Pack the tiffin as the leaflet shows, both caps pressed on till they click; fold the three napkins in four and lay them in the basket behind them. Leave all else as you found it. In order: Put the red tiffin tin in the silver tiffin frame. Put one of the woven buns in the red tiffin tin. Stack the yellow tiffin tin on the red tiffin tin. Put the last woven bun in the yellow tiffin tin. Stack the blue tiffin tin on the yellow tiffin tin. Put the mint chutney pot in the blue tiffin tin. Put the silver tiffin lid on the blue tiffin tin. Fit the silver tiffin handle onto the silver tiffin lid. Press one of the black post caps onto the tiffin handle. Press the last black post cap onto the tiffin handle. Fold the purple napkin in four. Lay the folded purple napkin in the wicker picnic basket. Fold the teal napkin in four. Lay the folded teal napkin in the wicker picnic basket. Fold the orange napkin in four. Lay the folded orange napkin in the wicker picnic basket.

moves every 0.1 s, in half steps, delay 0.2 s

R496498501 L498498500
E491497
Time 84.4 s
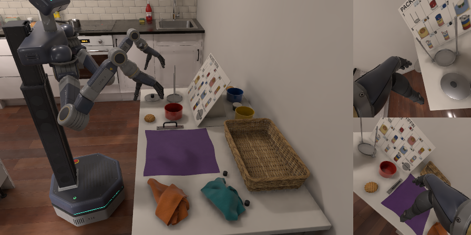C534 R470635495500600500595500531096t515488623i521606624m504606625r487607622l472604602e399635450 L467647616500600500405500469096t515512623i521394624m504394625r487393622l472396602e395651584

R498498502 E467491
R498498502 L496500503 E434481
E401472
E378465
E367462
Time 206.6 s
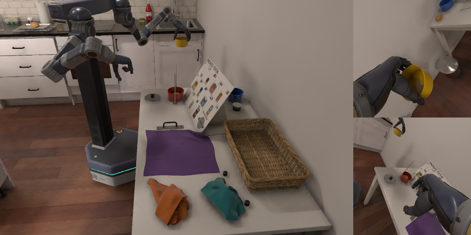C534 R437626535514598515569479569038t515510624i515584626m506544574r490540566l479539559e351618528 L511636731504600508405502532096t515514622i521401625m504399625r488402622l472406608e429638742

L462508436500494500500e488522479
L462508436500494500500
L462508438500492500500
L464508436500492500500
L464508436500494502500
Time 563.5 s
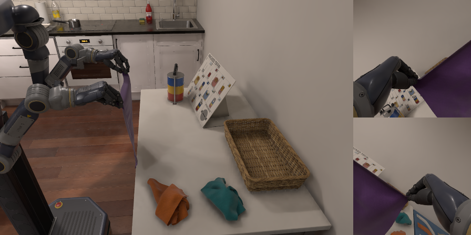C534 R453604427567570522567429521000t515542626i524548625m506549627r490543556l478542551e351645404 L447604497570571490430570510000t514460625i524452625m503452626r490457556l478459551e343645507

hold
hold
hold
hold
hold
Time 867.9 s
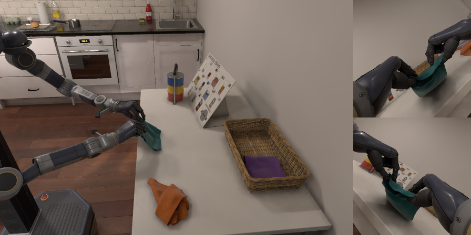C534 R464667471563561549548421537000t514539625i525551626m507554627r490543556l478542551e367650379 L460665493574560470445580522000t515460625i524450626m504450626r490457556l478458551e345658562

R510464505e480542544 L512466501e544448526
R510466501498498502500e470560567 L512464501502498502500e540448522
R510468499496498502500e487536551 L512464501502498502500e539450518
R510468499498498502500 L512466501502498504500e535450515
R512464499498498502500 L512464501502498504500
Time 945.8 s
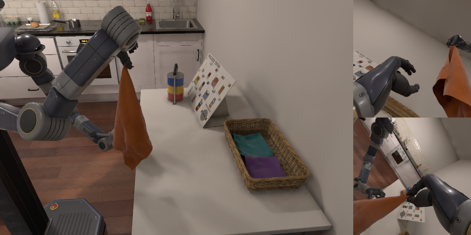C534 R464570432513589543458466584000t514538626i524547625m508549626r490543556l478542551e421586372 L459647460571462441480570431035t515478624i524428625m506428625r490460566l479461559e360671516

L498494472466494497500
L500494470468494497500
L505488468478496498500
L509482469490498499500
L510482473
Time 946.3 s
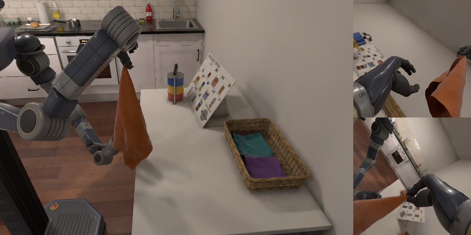C534 R464570432513589543458466584000t514538626i524547625m508549626r490543556l478542551e421586372 L459646453573445460486546412035t515478624i524428625m506428625r490460566l479461559e374667505

L512482479
L509486487
L503492490
L500494496
hold
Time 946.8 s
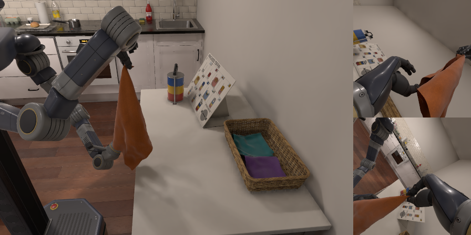C534 R464570432513589543458466584000t514538626i524547625m508549626r490543556l478542551e421586371 L462642446573443463487542410035t515478624i524428625m506428625r490460566l479461559e380664498

hold
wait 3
L498500504
hold
hold
hold
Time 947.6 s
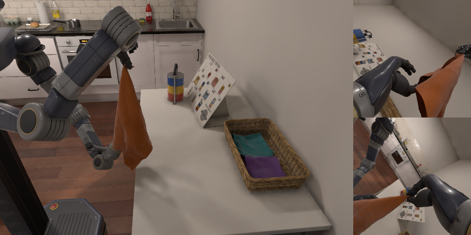C534 R464570432513589543458466584000t514538626i524547625m508549626r490543556l478542551e421586371 L463642445573443463487542410035t515478624i524428625m506428625r490460566l479461559e381663498

hold
L496496502
L496492502
L496488502
L496488502498500500500
L496486502
L496486500
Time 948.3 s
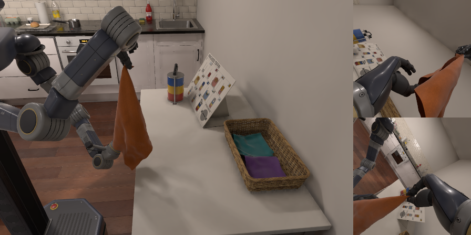C534 R464570432513589543458466584000t514538626i524547625m508549626r490543556l478542551e421586371 L463640445573443463487542410035t515478624i524428625m506428625r490460566l479461559e380664498

L496486502e505498506
L494486501
L494486501
L494488501
L492488501
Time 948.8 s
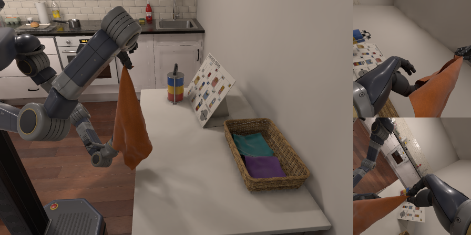C534 R464570432513589543458466584000t514538626i524547625m508549626r490543556l478542551e421586372 L462637445573442463487541410035t515478624i524428625m506428625r490460566l479461559e380664499

L490488501
L490488501
L490490501
L488490501
L490492501
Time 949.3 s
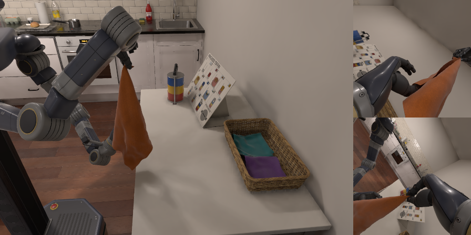C534 R464570432513589543458466584000t514538626i524547625m508549626r490543556l478542551e421586372 L460634445573442463487541410035t515478624i524428625m506428625r490460566l479461559e379664501

L492492501
L492494501
L494496501
hold
hold
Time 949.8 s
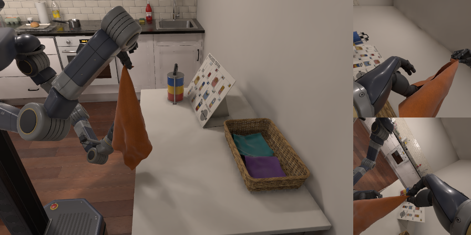C534 R464570432513589543458466584000t514538626i524547625m508549626r490543556l478542551e421586372 L458632445573443463487541410035t515478624i524428625m506428625r490460566l479461559e378665501

hold
Lt500499500i500501500m500501500
hold
L496498500t500498500
L496500498t500491498i499504499m500504499r500500498l500500499
L496500498t500495500i500505500m500505500r500499500l500501500
L496502498t500501500i500501500m500501500
L496502498t500498500i500502500m500502500r499500500
Lt500499500i500503500m500503500r500500501
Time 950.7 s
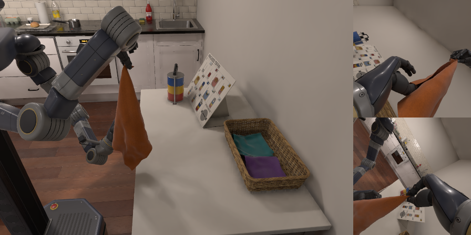C534 R464570432513589543458466584000t514538626i524547625m508549626r490543556l478542551e421586372 L458632444573442463487541410024t515472624i524433625m506433625r490460565l479461559e378665501

L498500498t500497500i500504500m500505500
L496502496t500498500i500504500m500505500
Lt500497500i500505500m500505500
L496500498m500505500
L496500498t499497500i500505500m500505500
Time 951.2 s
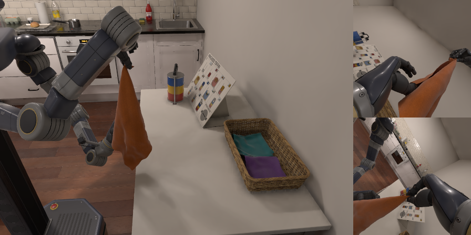C534 R464570432513589543458466584000t514538626i524547625m508549626r490543556l478542551e421586372 L458633443573442463487541410018t515470624i524437625m506438625r490460567l479462560e378665500

L496502498t499497500i500505500m500505500
Li500505500m500505500
Lt500497500i500505500m500505500
Lt500497501i500505500m500505500
Lt500497501i500505500m500505500
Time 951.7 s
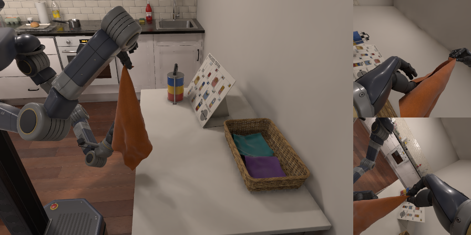C534 R464570432513589543458466584000t514538626i524547625m508549626r490543556l478542551e421586372 L457634442573442463487541410007t515466624i524444625m506445625r490460567l479462560e379665499

Lt500496500i500506499m500505500
Lt500494500i500506499m500505500
Lt500493499
Lt500492498i498503499m500504498r500500499l500499500
Lt501483494i497507497m499509495r500500497l500499498
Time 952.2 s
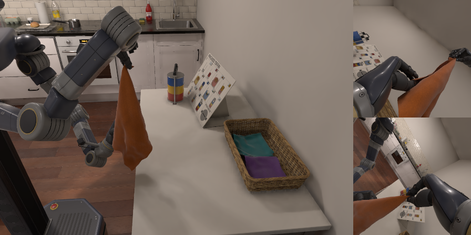C534 R464570432513589543458466584000t514538626i524547625m508549626r490543556l478542551e421586372 L457634442573442463487541410000t515465626i525450626m507450627r490460567l479462560e379665499

Lt502475491i496510496m498512493l501500497
Lt503473490i496511495m498512493r500500497l501500497
Lm497512493r500500497l501500497
Lr500500497
Lr500500497l500500498
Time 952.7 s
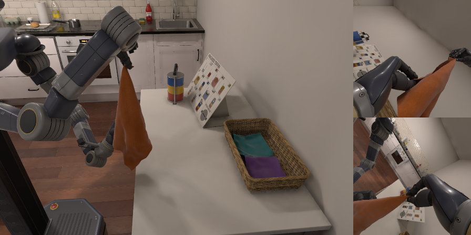C534 R464570432513589543458466584000t514538626i524547625m508549626r490543556l478542551e421586372 L457634442573442463487541410000t514464626i523451625m505451626r490460563l479461557e379665499

Lr500500497l500500498
Ll500500498
Lr500499497l500499498
hold
Lr499499498l500499499
Lr499499499l500499499
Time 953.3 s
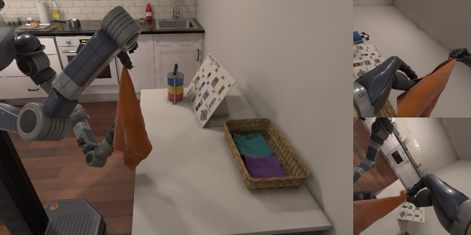C534 R464570432513589543458466584000t514538626i524547625m508549626r490543556l478542551e421586372 L457634442573442463487541410000t514464626i522450626m508451626r491459558l479460552e379665499

hold
Lr500499499l500499499
Lr500499499
hold
R496498502502502500500 L498498506502500502500
L497496510506500502500r500499500
R498500502502504502500 L499494518510498505500
R498500502504508502500 L498492528513496507500
R498500502506512502500 L497486538517494507500
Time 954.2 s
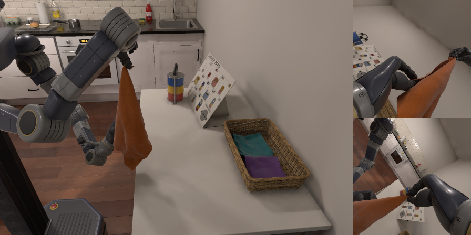C534 R464570432513589544459465584000t514538626i524547625m508549626r490543556l478542551e421586371 L458633443574445462487544411000t514464626i522450626m508451626r490457556l478458551e378665501

R498500502508514503500 L496482544521494508500
R498500500508514503500 L496482546525494510500e447516538
R496500500508514503500 L496482546525492510500
R496502500508514505500e490518477 L498480546525492510500
R498502500508516505500 L496478544525494512500
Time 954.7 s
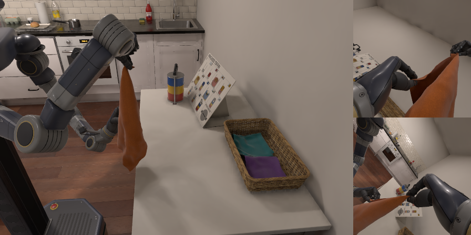C534 R464571431516587547470459586000t514538626i524547625m508549626r490543556l478542551e420591367 L458630453581460457487559421000t514464626i522450625m508451626r490457556l478458551e366670510

R498504498508516505500 L496476544525496512500
R496506498508516503500 L496474546525498514500
R496510498510516503500 L496474546525498514500
R496510500510516505500 L496474544525496514500
R498510498508516505500 L497474542525496514500
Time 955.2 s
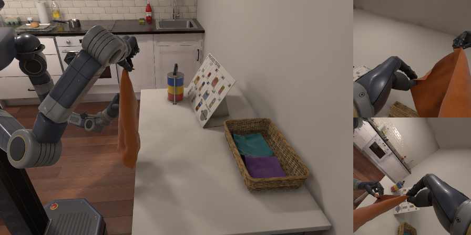C534 R464572431520584551485451586000t514538626i524547625m508549626r490543556l478542551e417597361 L458625465586481453482575436000t514464626i522450625m508451626r490457556l478458551e347673510

R498512498508516505500 L497474540525498514500
R496514498510516505500 L497472536527500514500
R496514500508516503500 L499472536527502516500
R498514500508516503500 L499472536525504516500
R498516500508518505500 L499472534525504516500
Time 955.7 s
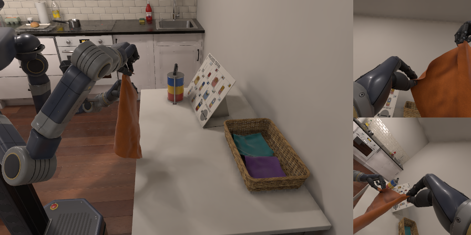C534 R465576430525580554500444583000t515538626i524547625m508549626r490543556l478542551e413606356 L458618476588505453472585456000t514464626i522450625m508451626r490457556l478458551e338673505

R496518498510518505500 L498474530527506514500
R496520500510516503500 L498474528527506516500
R498522500508516505500e479530484 L500476526527506516500e553492561
R498524500508516505500e477528484 L500478524527508514500e558486569
R496528500508516503500 L500480522527510514500e558478573
